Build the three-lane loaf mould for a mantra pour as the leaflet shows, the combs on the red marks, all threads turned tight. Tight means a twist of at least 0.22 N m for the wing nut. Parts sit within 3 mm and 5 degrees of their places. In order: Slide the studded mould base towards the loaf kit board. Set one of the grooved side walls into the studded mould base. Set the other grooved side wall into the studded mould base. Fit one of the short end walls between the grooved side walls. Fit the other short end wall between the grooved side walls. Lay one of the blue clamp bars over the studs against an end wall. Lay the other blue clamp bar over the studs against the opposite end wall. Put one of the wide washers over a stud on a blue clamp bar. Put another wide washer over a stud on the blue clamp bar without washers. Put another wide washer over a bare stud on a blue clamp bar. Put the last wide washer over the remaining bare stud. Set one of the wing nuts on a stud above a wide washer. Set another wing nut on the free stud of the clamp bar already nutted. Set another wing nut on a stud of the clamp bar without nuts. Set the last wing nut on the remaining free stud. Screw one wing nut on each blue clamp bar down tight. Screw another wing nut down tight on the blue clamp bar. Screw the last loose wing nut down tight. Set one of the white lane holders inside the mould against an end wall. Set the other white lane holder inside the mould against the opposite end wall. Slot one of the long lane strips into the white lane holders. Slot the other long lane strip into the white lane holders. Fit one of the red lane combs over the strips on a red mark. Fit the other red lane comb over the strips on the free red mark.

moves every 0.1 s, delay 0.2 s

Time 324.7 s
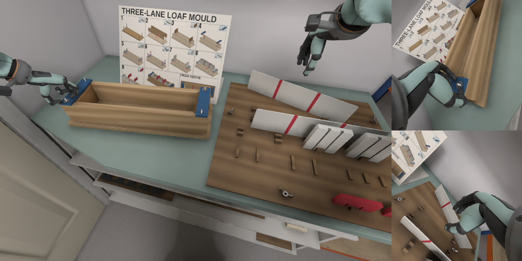C550 R564558352500600500517500598036t512515604i518564605m503564605e611529276 L394592358500600500429500429016t514481591i514442592m505463558e375540270 E500540

L505496496m500500502
L509494493
L509498492
L506504493
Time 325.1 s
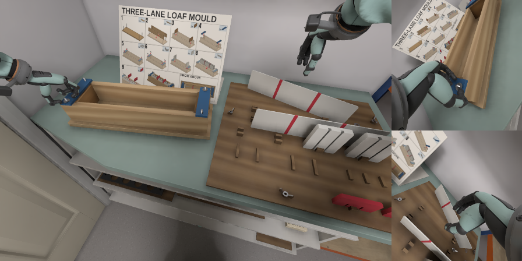C550 R564558352500600500517500598036t512515604i518564605m503564605e612529276 L395591357500600500429500429016t514481591i514441591m505463561e375539270 E500540

L503505496
L500504499
L499502499
L499500499
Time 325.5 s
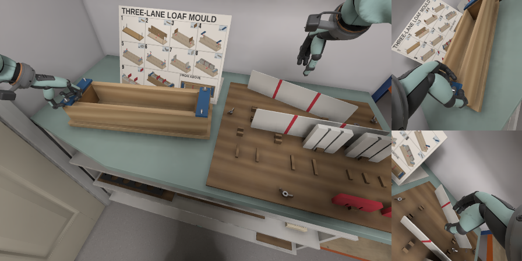C550 R564558352500600500517500598036t512515604i518564605m503564605e611529276 L397593355500600500429500429016t514481591i514441591m505463562e374539268 E500540

L498499498m500500501
Lm500501501
hold
L498500499
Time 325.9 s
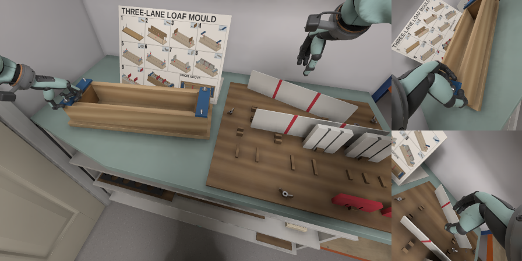C550 R564558352500600500517500598036t512515604i518564605m503564605e611529276 L396593355500600500429500429017t514481591i514441591m505463562e373539268 E500540

hold
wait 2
L499497498
L502493497500499500500m499501500
L508488493500495500500
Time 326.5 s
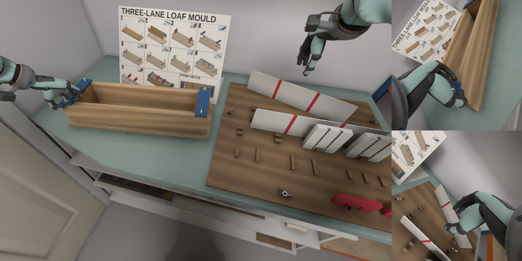C550 R564558352500600500517500598036t512515604i518564605m503564605e611529276 L396593355500600500429500429016t514481591i514441591m505463563e373539268 E500540

L514482487500489500500e495483488
L522473480500483500500m500499500e494476479
L529466474500478500500
L533463470500474500500
